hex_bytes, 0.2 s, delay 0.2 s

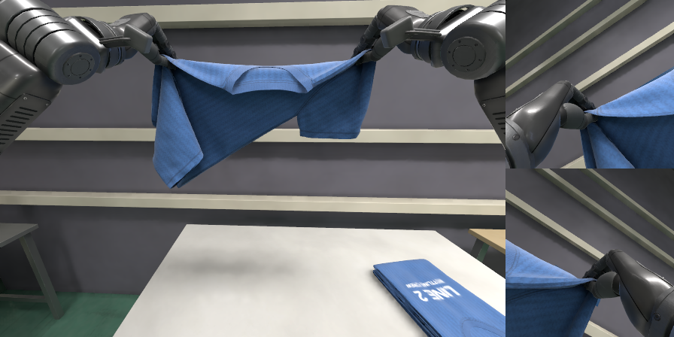R 234 -112 459, -12 35 93, -5 -94 34, 0, tips 13 43 124, 22 50 125, 3 51 127, -12 47 122, -28 49 109. L -189 -110 479, 21 35 91, -8 94 -34, 0, tips 17 -39 125, 22 -54 127, 3 -50 126, -12 -47 122, -27 -48 109. Base. Head 3 17. Camera 723, 0 30 96, 100 0 0

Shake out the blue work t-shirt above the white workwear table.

800800800800800800FFF8008008008008008008008008008008008008008008007D58007F8800800800FFF7F582B8198057E680F8017F2810800800800800800800800800800800800
